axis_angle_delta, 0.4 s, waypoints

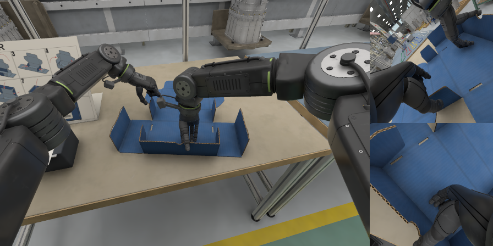R 473 -2 36, -67 -5 -74, 74 7 -67, 73, tips 11 -12 102, 17 73 106, 3 75 105, -11 73 102, -23 75 92. L 650 125 74, 1 -14 -99, -6 99 -14, 32, tips 13 -16 104, 13 -83 106, 5 -37 62, -8 -33 55, -18 -32 50. Base. Head 0 45. Camera 130 0 474, 71 0 -70, 0 -100 0

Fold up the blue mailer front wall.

right position: -0.1 -0.1 -1.3; rotation: -0.96 -0.29 -0.04 0.4; gripper: 5.8; thumb: 0.3 1.9 0.4; index: 0.1 0.3 0.0; middle: 0.0 0.1 0.0; ring: 0.0 0.0 0.0; little: 0.0 0.0 0.0
left position: 0.8 0.0 -0.8; rotation: 0.85 0.23 0.48 0.1; gripper: 3.1; thumb: 0.0 0.0 0.0; index: 0.0 0.1 0.0; middle: 0.0 0.0 0.0; ring: 0.0 0.0 0.0; little: 0.0 0.0 0.1
base: 0.0 0.0 0.0
